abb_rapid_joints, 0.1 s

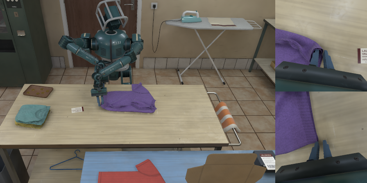R joints 120 19 -127 119 90 -56 94, 395 -68 882, 21 0 -98, 0 -100 0, 14. L joints 99 -10 -115 53 92 -71 63, 590 -59 891, 34 12 -93, -1 -99 -13, 16. Torso joints 340. Base. Camera 2001 113 2050, -80 5 -59, 4 100 3
T_ROB_R: MoveAbsJ [119.5,19.3,-126.6,119.4,90.4,-55.7,94.3], vmax, fine, tool0;
T_ROB_R: g_MoveTo 13.7;
T_ROB_L: MoveAbsJ [99.1,-10.5,-114.9,53.0,91.8,-71.5,63.1], vmax, fine, tool0;
T_ROB_L: g_MoveTo 15.6;
Set_torso [339.8];
Set_base [0.0,0.0,0.0];

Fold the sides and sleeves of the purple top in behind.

T_ROB_R: MoveAbsJ [120.7,20.9,-128.0,120.5,90.4,-54.9,93.4], vmax, fine, tool0;
T_ROB_L: MoveAbsJ [98.3,-10.9,-113.0,52.1,92.0,-68.8,64.0], vmax, fine, tool0;
